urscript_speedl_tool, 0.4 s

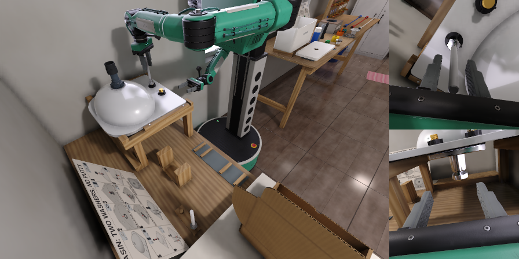R -93 602 968, -70 -13 -70, -71 1 70, 66. L -260 405 885, 1 100 0, -38 0 -93, 36. Base. Camera 751, -3 70 71, 100 5 0

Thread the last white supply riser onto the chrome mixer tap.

speedl(in_tool([0.000, 0.000, 0.000, 0.00, 0.00, 0.00]), a=5) # right
rq_move(101) # right
speedl(in_tool([0.024, 0.050, -0.176, 0.00, 0.00, -0.43]), a=5) # left
rq_move(171) # left
set_base([0.000, 0.000, 0.000])
